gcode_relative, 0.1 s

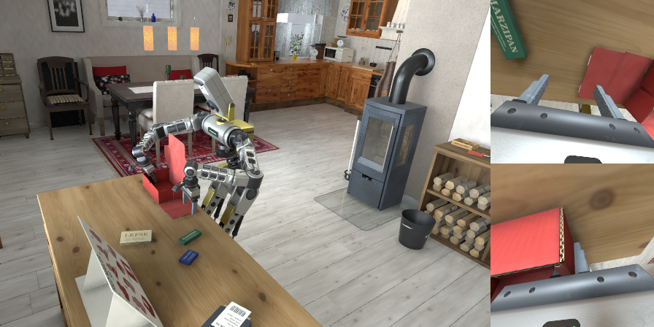R 424 -115 852, -38 0 -92, 0 -100 1, 9. L 417 332 910, 0 -9 -100, 0 -100 9, 86. Base. Camera 1054 1671 1795, -53 -75 -40, -83 55 6

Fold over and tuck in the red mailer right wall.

T1 G91 G1 X0.0 Y0.0 Z0.0 A0.0 B0.0 C0.0 S0.0
T2 G91 G1 X0.3 Y6.9 Z-14.8 A1.6 B0.0 C0.0 S85.9
